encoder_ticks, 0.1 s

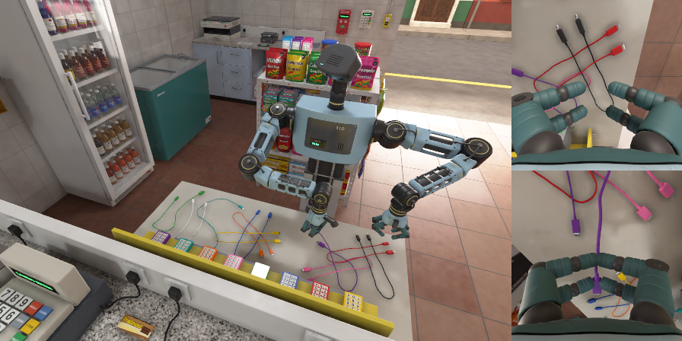R joints 62 14 -88 101 62 -92 110, 353 23 109, -1 -3 -100, 92 -39 1, 0, tips 19 -4 107, 19 6 107, -19 11 107, -19 -11 107. L joints 48 91 -72 139 71 -74 -39, 298 305 145, 0 0 -100, 0 100 0, 25, tips 19 21 109, 19 -20 109, -19 -20 109, -19 20 109. Torso joints 783. Base. Camera 1150 61 1013, -75 -28 -61, -35 94 0
2749,2204,1044,3198,2755,1002,3300,0,19,-4,107,19,6,107,-19,11,107,-19,-11,107,2591,3082,1223,3627,2857,1212,1603,25,19,21,109,19,-20,109,-19,-20,109,-19,20,109,783,0,0,2048

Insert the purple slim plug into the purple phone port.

2819,2255,1087,3327,2858,893,3279,0,19,9,93,19,-15,85,-19,-9,86,-19,11,86,2591,3083,1224,3628,2858,1211,1603,25,19,21,109,19,-20,109,-19,-20,109,-19,20,109,782,0,0,2048
